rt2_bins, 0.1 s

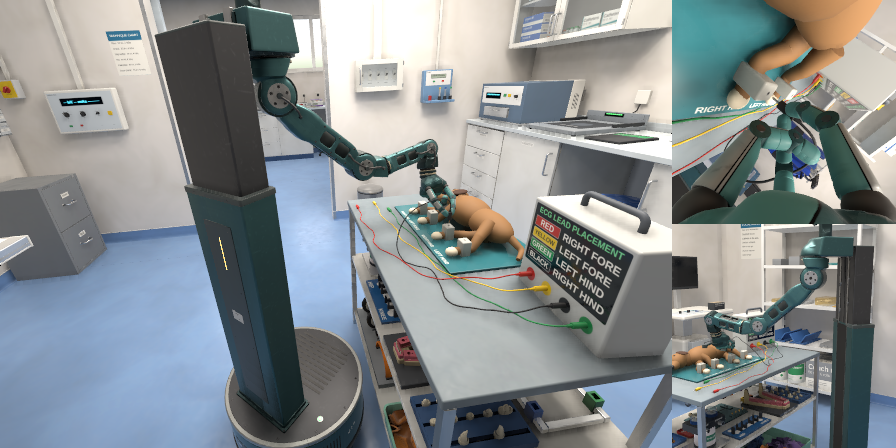R 428 -394 102, -51 -67 -55, -31 -45 84, 17, tips 0 30 105, 10 6 154, -9 5 155. Base. Camera -553 -673 518, 72 55 -42, 59 -81 -5

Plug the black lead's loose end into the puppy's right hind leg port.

0 129 128 126 128 126 127 250 128 128 128 128 128 128 128 128 128 128 128 128
